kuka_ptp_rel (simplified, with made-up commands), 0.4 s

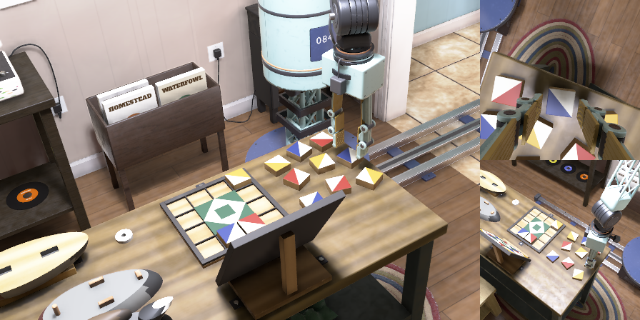R joints 26 44 119 -1 18 -128, 630 -290 59, 0 -1 -100, 97 23 -1, 60. Torso joints 147. Camera 1565 -1041 944, -71 34 -61, 49 87 -9

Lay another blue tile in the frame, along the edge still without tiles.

PTP_REL {A1 0.10, A2 0.51, A3 0.00, A4 0.48, A5 -0.68, A6 -0.58}
